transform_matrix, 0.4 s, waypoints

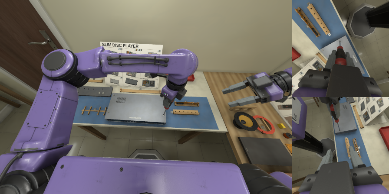R 361 -332 258, 2 71 -71, 100 -3 0, 55. L 363 -94 204, 1 -1 -100, -75 67 -1, 30. Base. Head 2 55. Camera 121 3 590, 57 2 -82, 4 -100 0
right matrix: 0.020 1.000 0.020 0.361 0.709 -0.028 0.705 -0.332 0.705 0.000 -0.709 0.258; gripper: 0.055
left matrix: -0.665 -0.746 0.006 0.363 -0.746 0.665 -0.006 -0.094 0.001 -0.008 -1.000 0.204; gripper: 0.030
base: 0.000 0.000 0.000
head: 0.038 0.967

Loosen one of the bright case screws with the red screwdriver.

right matrix: 0.021 1.000 0.020 0.362 0.709 -0.029 0.705 -0.332 0.705 0.000 -0.709 0.258
left matrix: 0.452 -0.892 0.005 0.366 -0.892 -0.452 0.000 -0.098 0.003 -0.004 -1.000 0.202; gripper: 0.000
